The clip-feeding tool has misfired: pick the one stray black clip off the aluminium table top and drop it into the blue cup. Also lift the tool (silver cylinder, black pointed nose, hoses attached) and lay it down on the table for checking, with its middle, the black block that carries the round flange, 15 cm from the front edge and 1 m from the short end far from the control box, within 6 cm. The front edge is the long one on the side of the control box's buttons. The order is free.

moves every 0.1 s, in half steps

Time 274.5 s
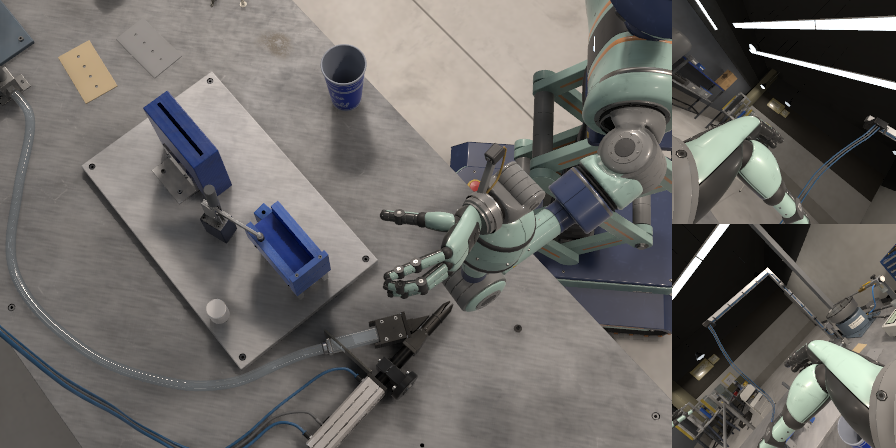C570 R519845505489513401401491509096t515488623i521606624m504606625r487607622e577907592 L503817354400503495497536593096t515512623i521394624m504394625r487393622e544905366

R504500499 L504500501
R504494499 L504494499
R504482499e493490492 L504480499e498494509
R504464499e493472492 L504464499e500478508
R504448501e494458493 L506450498e500464508
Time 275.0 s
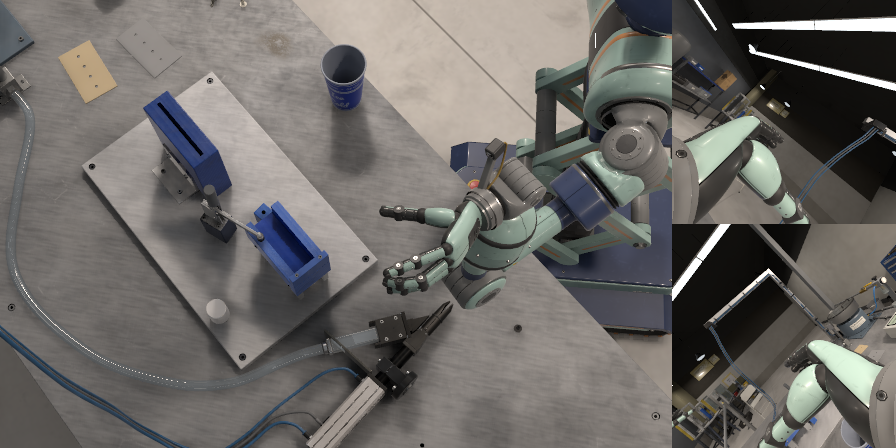C570 R519840505489513401401491509096t515488623i521606624m504606625r487607622e577903592 L503812354400503495497536593096t515512623i521394624m504394625r487393622e544901366

R504444501e490454493 L506444498e496456507
R504446501e487456491 L504444499e494456508
R504454499e489464491 L502454501e496466509
R502456499e491464492 L502456501e498470509
R504456499e493464492 L504456499e498470509
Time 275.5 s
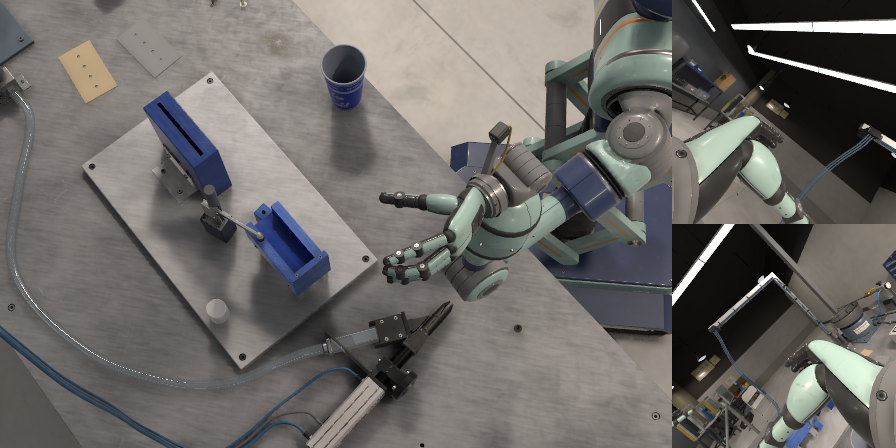C570 R519827505489513401401491509096t515488623i521606624m504606625r487607622e576890592 L503799354400503495497536593096t515512623i521394624m504394625r487393622e543888366

R506456498e493464492 L506456498e498470509
R506458498e495466491 L506458498e500474508
R504468501e500474494 L504468499e504482507
R502484501e500490494
hold
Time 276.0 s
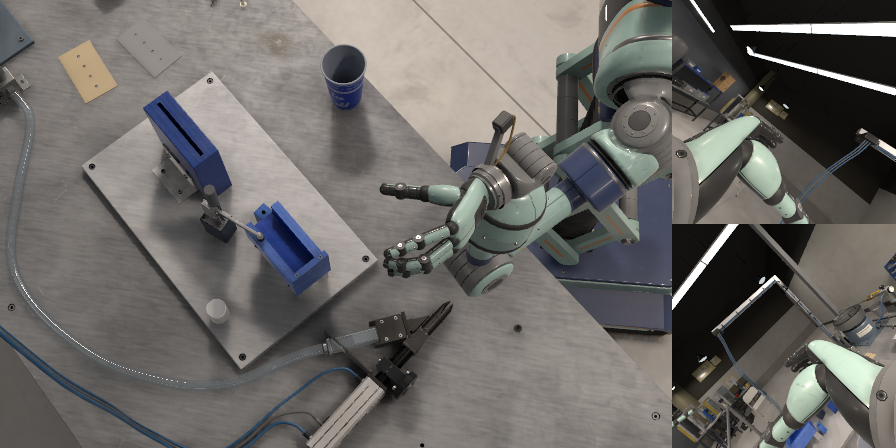C570 R519820505489513401401491509096t515488623i521606624m504606625r487607622e577881592 L503792354400503495497536593096t515512623i521394624m504394625r487393622e544879366

hold
hold
hold
hold
L506496500i499500500m500505500r500501500
Li497500500m500529496r500518501
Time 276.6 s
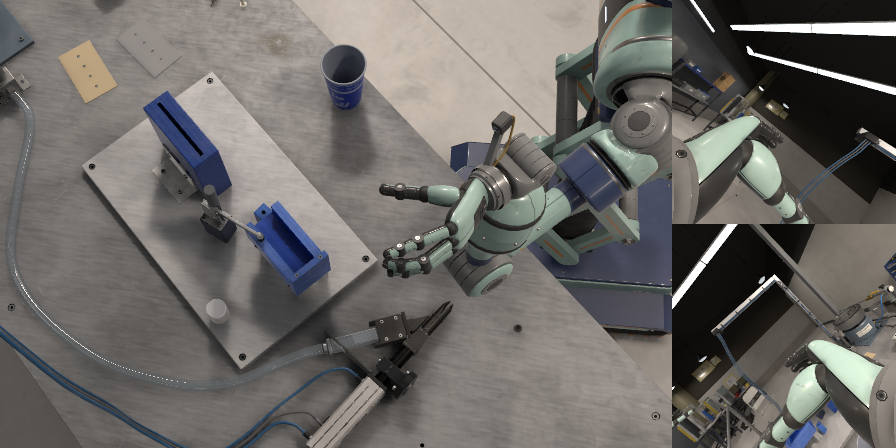C570 R519820505489513401401491509096t515488623i521606624m504606625r487607622e577882592 L503792354400503495497536593096t515512623i521394624m504395625r487393622e544880366

Li496500500m501553477r501547490
Li495500500m502552460r502562461
Lm502530456r502543450
Lm501510472r502517458
Lm500501489r501502480
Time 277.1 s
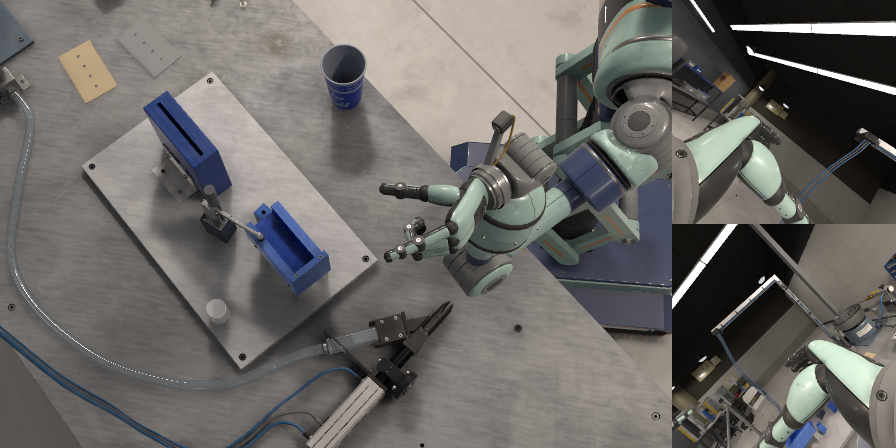C570 R519820505489513401401491509096t515488623i521606624m504606625r487607622e577882592 L503792354400503495497536593072t515512623i515395624m506456578r490459573e544880366

Lm500501497
hold
hold
L503516482500504494500t500499500i500505501
L503536462498510486500t500496501i500510502
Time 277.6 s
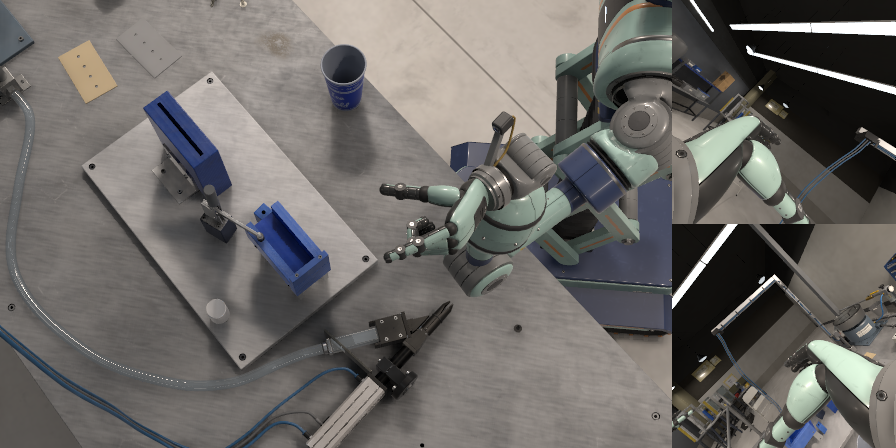C570 R519820505489513401401491509096t515488623i521606624m504606625r487607622e577882592 L503793353400505496498536593071t515512623i515396624m506457575r490460566e545880365

L512556440498514478500t500493501i500512501
L521568429497516476500t500491501i500511500
L529576429497516476500t500490501i500510500
L535578434498514478500t500490500i500510500
L542580438498512480500t500489500i500511500
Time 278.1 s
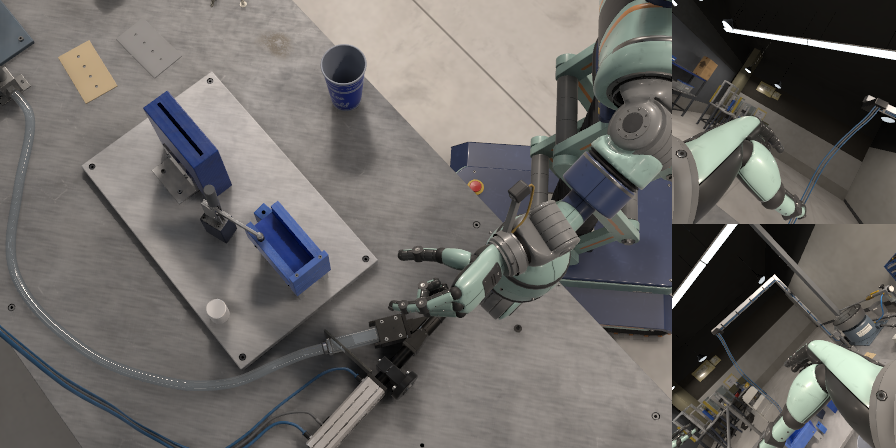C570 R519820505489513401401491509096t515488623i521606624m504606625r487607622e577882592 L507810339403523508516537591051t515501625i515413625m506457575r490460566e555891358

L548582442498512480500t500489500i500511500
L551582447499512482500t500489500i500506500
L553584453499510482500t500490500i500505500
L555586459497510484500t500490500i500504500
L559588466497510484500t500496499i501509499m500500499r500500499e538552510
